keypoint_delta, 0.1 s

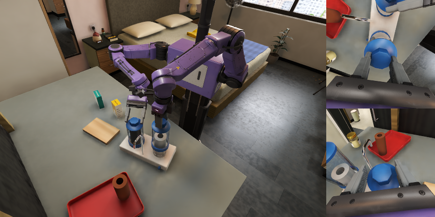R -115 614 549, -10 47 -88, -99 0 11, 65. L 15 546 489, 0 100 0, 44 0 90, 44. Base. Camera 834, 3 69 72, 100 -4 0

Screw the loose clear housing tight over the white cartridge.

R499501498501499500501499500 L500543501493500492508500507 B500500500
